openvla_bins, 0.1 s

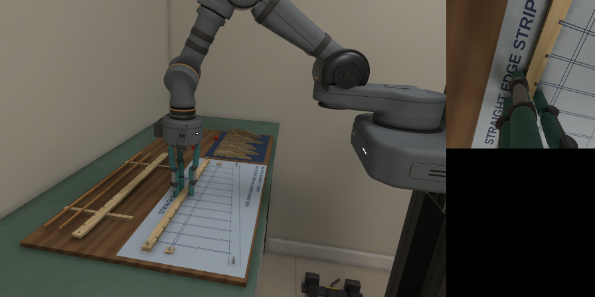R -107 109 856, -4 94 34, 66 -23 71, 30. Base. Camera 1224, 4 -94 -34

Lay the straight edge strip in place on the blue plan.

128 128 128 128 128 128 79 128 128 128
